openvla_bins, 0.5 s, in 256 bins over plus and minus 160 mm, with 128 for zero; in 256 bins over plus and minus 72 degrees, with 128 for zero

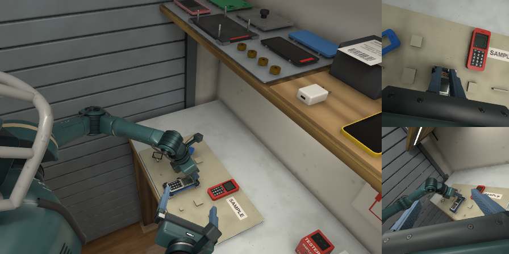R -2 177 643, 10 -49 86, 89 42 14, 110. L 12 167 991, 35 58 74, 44 59 -67, 17. Base. Camera 832, 2 -76 -65

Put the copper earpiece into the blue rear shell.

128 128 128 128 128 128 255 129 130 131 128 128 128 15 128 128 128
